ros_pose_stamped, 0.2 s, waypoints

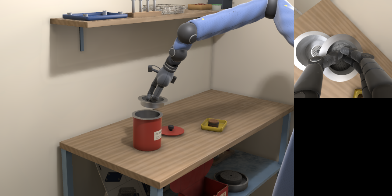R 868 -86 202, 51 4 -86, 55 -78 28, 0, tips 0 -12 175, 15 2 174, -15 15 178. Base. Camera -292 1250 708, 64 -72 -27, -74 -67 1
pose: {position: {x: 0.8679, y: -0.0855, z: 0.2015}, orientation: {x: 0.910, y: 0.322, z: 0.255, w: 0.066}}
gripper: {position: 0.0000}
thumb: {thumb_x: 0.0000, thumb_y: -0.0123, thumb_z: 0.1753}
index: {index_x: 0.0152, index_y: 0.0016, index_z: 0.1741}
middle: {middle_x: -0.0152, middle_y: 0.0147, middle_z: 0.1778}
base: {forward: 0.0000, left: 0.0000, turn_left: 0.000}

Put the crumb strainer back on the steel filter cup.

pose: {position: {x: 0.8478, y: -0.0447, z: 0.2000}, orientation: {x: 0.911, y: 0.325, z: 0.245, w: 0.075}}
thumb: {thumb_x: 0.0000, thumb_y: -0.0025, thumb_z: 0.1711}
index: {index_x: 0.0152, index_y: -0.0006, index_z: 0.1730}
middle: {middle_x: -0.0152, middle_y: 0.0007, middle_z: 0.1718}
base: {forward: 0.0000, left: 0.0000, turn_left: -0.001}
